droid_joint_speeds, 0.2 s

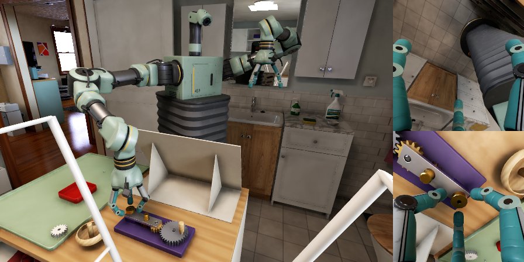R joints 90 79 -115 91 -112 76 -47, 393 -543 70, 0 1 -100, -78 -62 0, 42, tips 0 -29 147, 25 15 147, -25 14 146. L joints 119 36 -85 120 -99 119 -44, 359 134 405, 0 0 -100, 0 -100 0, 142, tips 0 82 147, 71 -41 147, -71 -41 147. Torso joints 475. Base. Camera 942 -725 526, -73 59 -34, 62 78 2

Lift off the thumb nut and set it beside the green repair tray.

[-0.17, 0.02, 0.22, 0.04, -0.12, 0.08, 2.27, 0.71, 0.000, 0.000, 0.000, 0.000, 0.000, 0.000, 0.000, 0.000, 0.000, 0.00, 0.00, 0.00, 0.00, 0.00, 0.00, 0.00, 0.00, 0.000, 0.000, 0.000, 0.000, 0.000, 0.000, 0.000, 0.000, 0.000, 0.000, 0.000, 0.000, 0.00]
